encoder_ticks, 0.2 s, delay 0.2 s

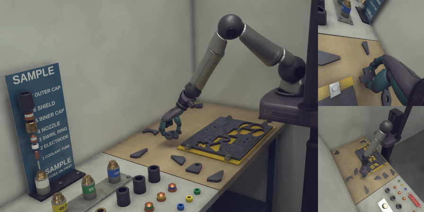R joints -50 55 -29 103 -60 -29 63, 516 284 60, 0 1 -100, 73 68 1, 35, tips 15 21 124, 23 70 125, 7 71 125, -10 41 57, -22 41 52. Torso joints 789. Base. Camera -361 1495 723, 58 -75 -33, -80 -59 -6
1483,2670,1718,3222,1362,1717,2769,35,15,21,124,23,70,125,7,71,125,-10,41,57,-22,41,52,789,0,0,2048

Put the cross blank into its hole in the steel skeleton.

1238,2639,1611,3464,1754,1757,2717,20,17,44,118,23,59,122,6,59,121,-11,42,56,-22,42,51,788,0,0,2048
